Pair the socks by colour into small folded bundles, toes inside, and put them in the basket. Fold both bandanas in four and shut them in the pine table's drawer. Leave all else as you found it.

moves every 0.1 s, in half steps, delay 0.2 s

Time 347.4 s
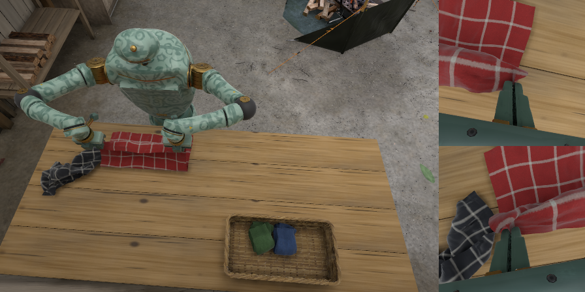C561 R371747384501599516600500495002e309700418 L461748381501599517600500495001e528695406

R502520547512500500500 L502522545513500498500
R502524545512500500500 L502526545513500498500
R503528543512500500500 L503528543513500498500
R503532543512500500500 L503532543512500500500
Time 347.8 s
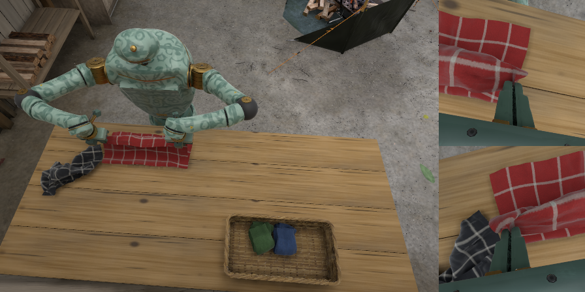C561 R371751393501597525600500495002e307702419 L462751390501597525600500495001e529696407

R501536543512500500500 L503534543512500500500
R501536541513500498500 L503538541513500498500
R501536539513500498500 L502536537511500498500
R502524525 L502526525506500499500
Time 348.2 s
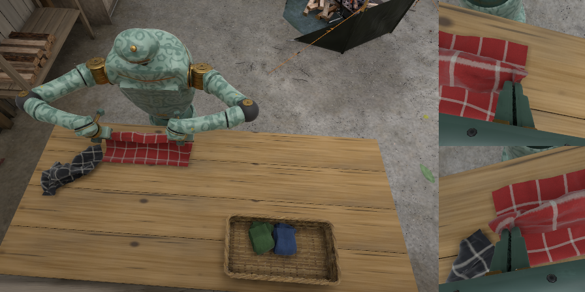C561 R372758402502594534600500494002e305707420 L462759400501594535600500495001e531701407

R500510510
hold
hold
hold
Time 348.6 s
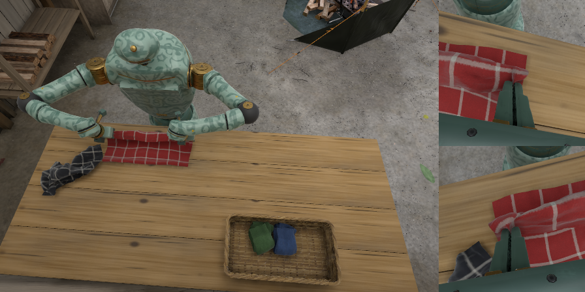C561 R372761405503593537600500494002e305709421 L462762403501593537600500495001e532703407

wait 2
R498486486496500501500 L498486486494502499500
R497470469489500502500 L499470469490502500500
R499462461486498502500 L499462461486500500500
R499464461486498502500 L499464459486500500500
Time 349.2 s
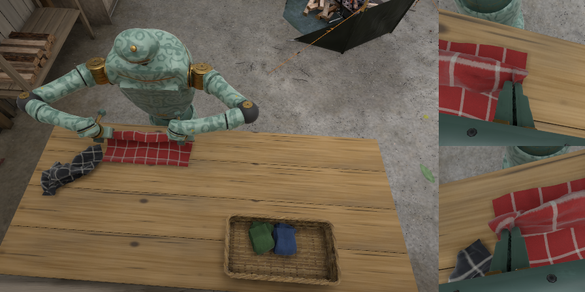C561 R371758402502594534600500494002e305707420 L462759400501594534600500495001e531701407

R497464459486500502500 L497464459486500500500
R497466459486500502500 L497466459486500500500
R499466461486500502500 L499468459484500499500
R499468461486500502500 L499468461486500500500
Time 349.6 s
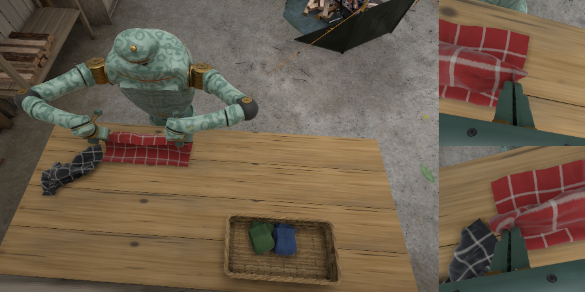C561 R371751394501597525600500495002e307702420 L462751391501597525600500495001e530696407

R497470461486500502500 L499470461486500502500
R497472459486500502500 L499472459486502502500
R497472457486500502500e525510474 L499472457486500500500
R498472455487498502500 L498474455488500500500
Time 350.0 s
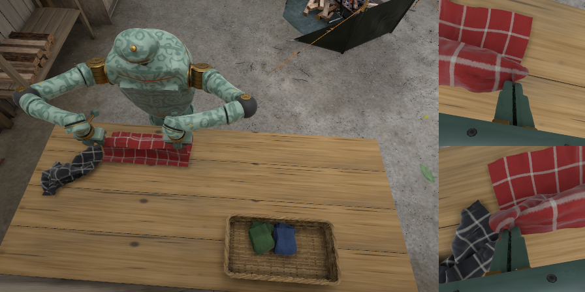C561 R371745385501599516600500494002e309698419 L461745382500599516600501495001e528692408

R496474453488500500500 L498474453488500500500e466512472
R496474451488500500500 L499474449488500500500
R497472449487500502500 L499474449488500500500
R496474451487500502500 L498474451488500500500
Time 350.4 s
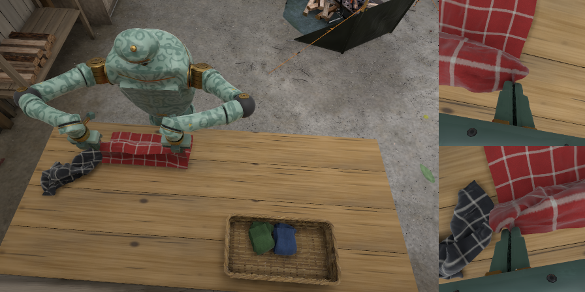C561 R370739375501600508600500495002e311697417 L461739372500600508600500495001e525691406

R497478457487500502500 L499478457488500500500
R498482463488500500500 L498482463488500500500
R499486473488500500500 L499486473488500500500
R497492483489500502500 L499492484488500500500
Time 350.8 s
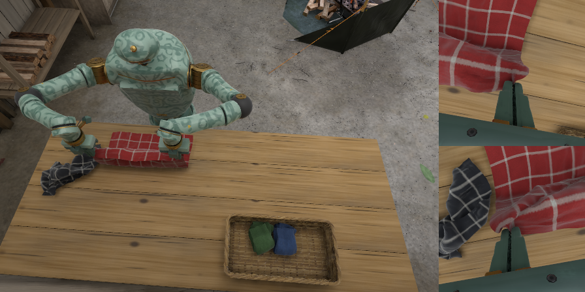C561 R370735366500600501600500495002e314695415 L460735363500600501600500495001e523690405

R499498496496500501500 L501498496496500499500
R501504506504500501500 L503504507504500499500
R501512516510500500500 L502512514511500498500
R500518522512500500500 L502518521513500498500
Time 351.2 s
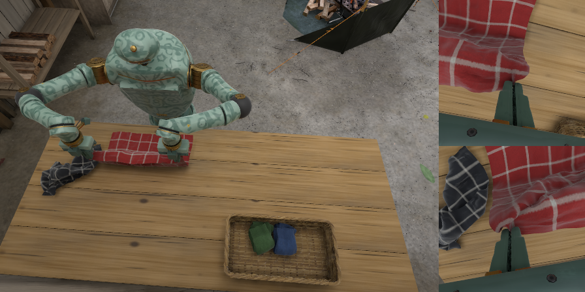C561 R370734364500600498600500495002e315695415 L460734361500600498600500495001e522689405

R500522526512500500500 L502524525510500500500
R501526529510500500500 L503526529510500500500
R503528531510500500500 L503530531513500498500
R502530533512500500500 L502530533513500498500
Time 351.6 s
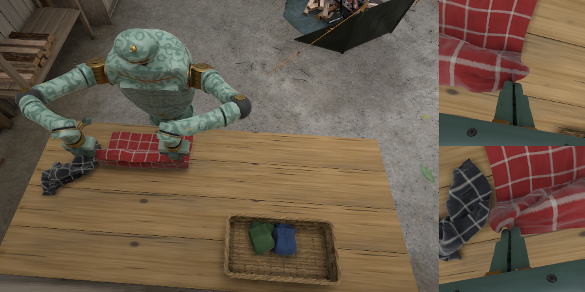C561 R370738368500600506600500495002e314696415 L460738365500600506600500495001e523691405

R500530533512500500500 L502530533512500500500
R500528533513500498500 L503530531510500500500
R501528531511500498500 L503530531511500498500
R501530531510500500500 L503530531511500498500
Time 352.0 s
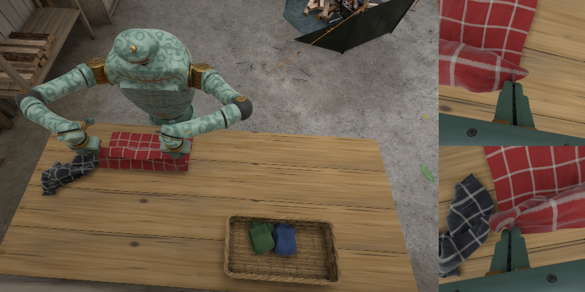C561 R370743374500599513600500495002e313698415 L461743371500599514600501495001e524692405

R501530531510500500500 L503528529510500500500
R501530531510500500500 L503530531510500500500
R501530531510500500500e514538480 L503532531511500498500
R501532531512500500500 L503534531511502498500
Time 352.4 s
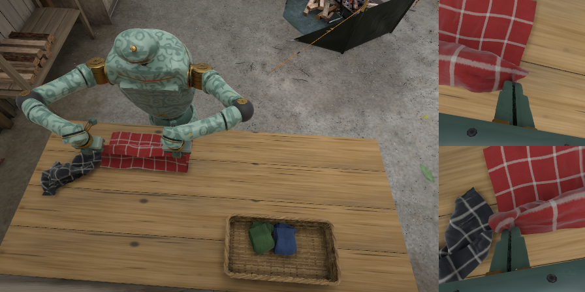C561 R371749380502598521600500495002e311700416 L461749376501598521600500495001e525695404

R500534533512500500500 L502534533512502500500
R500534533510500500500 L502534535512500500500
R502536535510498500500 L502534535511500498500
R500534533510498500500 L503534531509500497500
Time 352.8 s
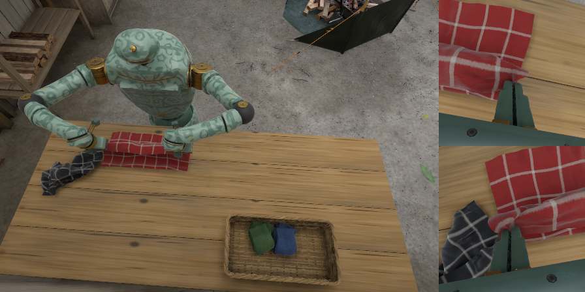C561 R371756386502596530600500494002e310706416 L461756384501595530600501495001e527700404

R500522522 L502524521506500499500
hold
hold
hold
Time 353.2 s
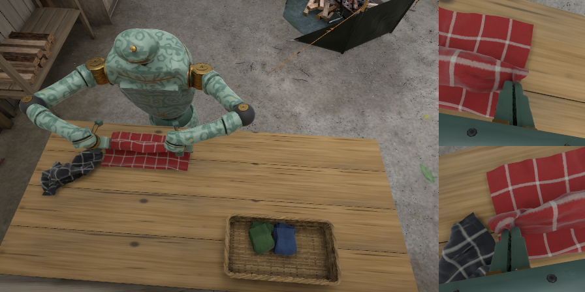C561 R371760391502594534600500495002e309709416 L462761388501594534600500495001e527702404

R500512512504500501500 L502512513504500499500
R500522522508500501500 L502522523506500499500e483534483
R501526529510500500500 L501526529508500499500
R501524529510500500500 L501526529510500500500
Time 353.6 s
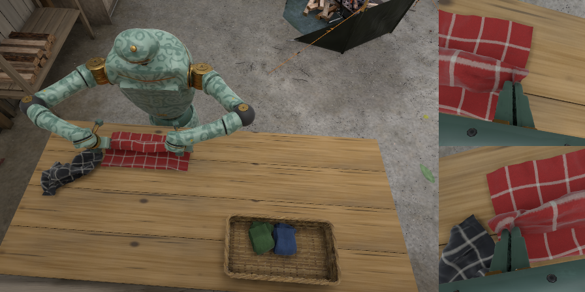C561 R371762393502593537600500495002e309710416 L462763390502593537600500495001e528704404

R501524527508500499500 L501524527510500500500
R502524525508500499500 L504524525511500498500
R501524527510500500500 L504526525509500497500
R501526527510500500500 L501526527508502499500
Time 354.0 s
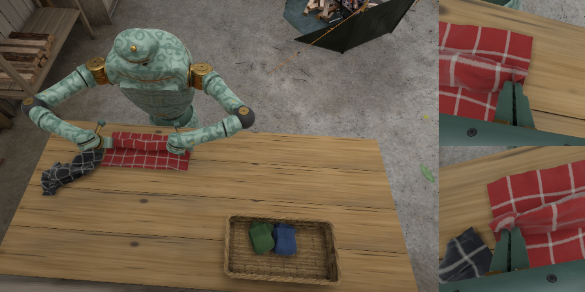C561 R371766397503591542600500495002e308712417 L462767394502591542600501495001e528707404

R500526526510500500500 L501526527508502499500
R500524524510500500500 L502524525510500500500
R500520522510500500500 L502520521510500500500
R499514518508498501510 L503514517508500499510
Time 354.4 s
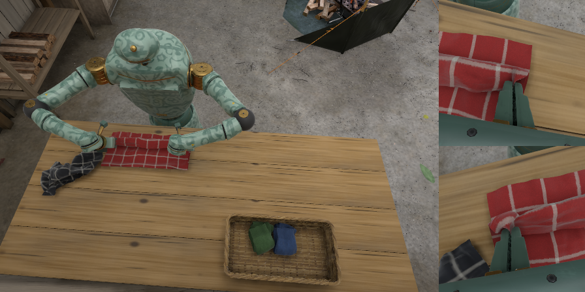C561 R372772403503587549600500494002e308716417 L462772400502587549600500495001e528711403

R498508512504498501507 L504510513506500499507
R497504508502500500503 L505506509502500498511
R497504506 L505504507
R497502506500500500513 L505502505500500500510
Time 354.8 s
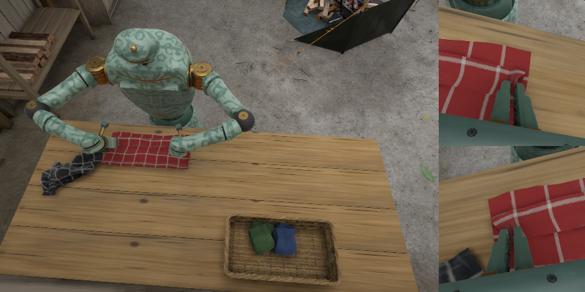C561 R371773405502585553600500495008e308717417 L463774402502585553600500495007e528712403

R495502507 L505502505500500500500
R495502507 L503502507
R496502513498500500500 L502502513498500500500
R497502520496500501500 L502502521496500499500
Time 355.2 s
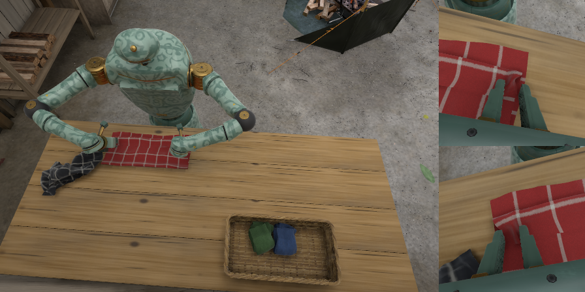C561 R370774406503585553600500495022e307717418 L464774402503585553600500495021e529713404

R499504528494500501500 L505504529494500501500
R500504533494500501503 L504504533494500501503
R499504538496500499500 L506504538496500499500
R499504538496500499500e497518504 L503504539496500499503
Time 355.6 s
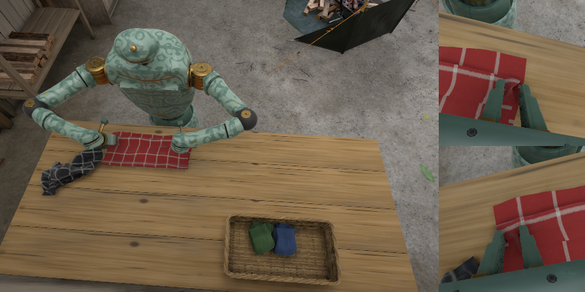C561 R370774410502587550600500495025e304718421 L465775407502587550600500495023e532713406

R502502535496500499500e500518500 L502504535496500501500
R503500529494500501500 L503502529494500501500
R501496520487500502500 L503496521488500500500
R502490514482500501503 L502488514482500501500
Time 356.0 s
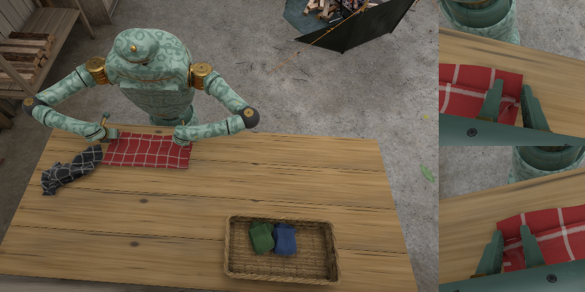C561 R370774417502588547600500495025e302719424 L465775414502588547600500495026e535713408

R500478512480500501500 L500478512480500501500
R502466511480500501500 L500468510480500501503
R503454509480500501500 L500454510480500501500
R503446507480500501500 L499446508480500501500
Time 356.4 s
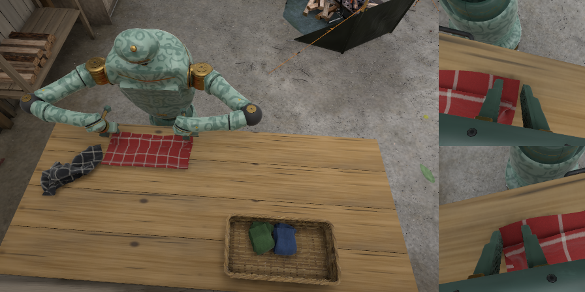C561 R370771419502593536600500495028e300717426 L466772416502593536600500495026e536711410

R501440504480500501500 L499442506478500500500
R502440502480500501503 L497442504480500501500
R502462502487500502500 L497462504487500502500
R502486502496500501500 L498484502
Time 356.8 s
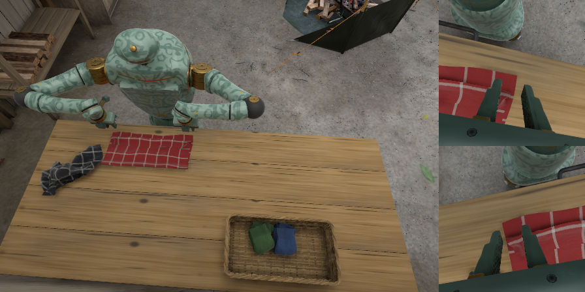C561 R370760420501598521600500495029e299708428 L466760416501598521600500495029e538702413

hold
hold
hold
hold
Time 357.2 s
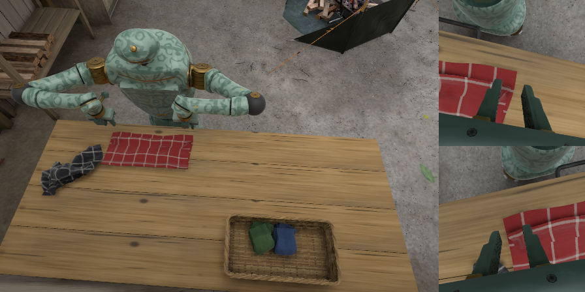C561 R370757419500599517600501495031e299704429 L466757416501599517600500495029e538698414

hold
hold
R505498505 L497500506
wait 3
R503516482496500499500 L493516481496500499500
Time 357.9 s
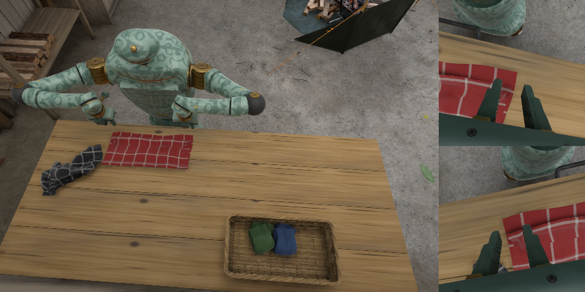C561 R370756420500598517600501495031e299704429 L466757416501598517600500495029e538698414

R503534462492500499500 L489534459494500501500
R502542456492500501500 L490542452492500501500
R501540458492500501500 L491540456490500500500
R502536466492500501500 L492534464490500500500
